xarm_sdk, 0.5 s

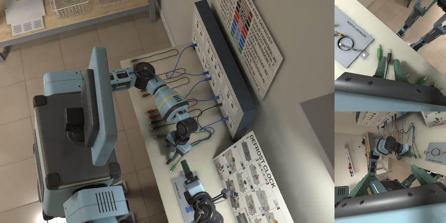R 407 -232 388, 2 84 -55, 23 -54 -81, 110. L 389 -43 52, -43 -24 -87, -48 88 0, 23. Base. Camera 257 -527 1623, 10 41 -91, 96 -29 -2
right.set_servo_cartesian([406.7, -231.8, 387.8, -123.9, -11.6, 6.6])
right.set_gripper_position(850)
left.set_servo_cartesian([388.6, -42.9, 51.7, 180.0, -29.4, -151.2])
left.set_gripper_position(175)
base.move(0.0, 0.0, 0.0)

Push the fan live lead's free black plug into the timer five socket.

right.set_servo_cartesian([406.6, -231.9, 387.7, -123.9, -11.7, 6.6])
left.set_servo_cartesian([380.3, -48.1, 14.7, 179.9, -29.3, -150.5])
base.move(0.1, 0.0, 0.0)
